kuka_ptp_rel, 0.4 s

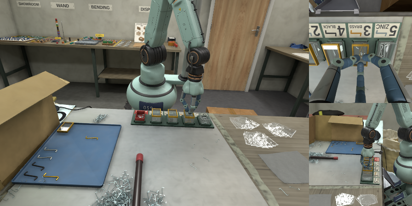R joints -35 8 134 -13 30 -14, 250 187 72, -1 -1 -100, 51 86 -1, 10, tips 0 -10 147, 12 7 147, -13 8 147. Torso joints 168. Base. Camera 1017 14 488, -89 1 -45, -1 100 4

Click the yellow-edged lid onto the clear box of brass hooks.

PTP_REL {A1 0.00, A2 0.04, A3 -0.05, A4 0.01, A5 0.02, A6 -0.02}
GRIP(0.0)
SET_thumb({thumb_x 0.0, thumb_y 4.6, thumb_z 0.1})
SET_index({index_x -5.2, index_y -3.0, index_z 0.2})
SET_middle({middle_x 5.4, middle_y -2.8, middle_z 0.2})
